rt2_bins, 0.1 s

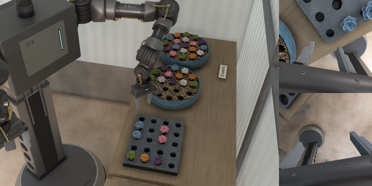R 482 -411 485, 0 0 -100, 0 -100 0, 110. L 413 285 123, 0 0 -100, -32 -95 0, 52. Base. Camera 1128 -640 1289, -45 57 -69, 77 64 2

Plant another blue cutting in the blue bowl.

0 128 128 128 128 128 128 0 136 114 124 129 128 131 134 128 128 128
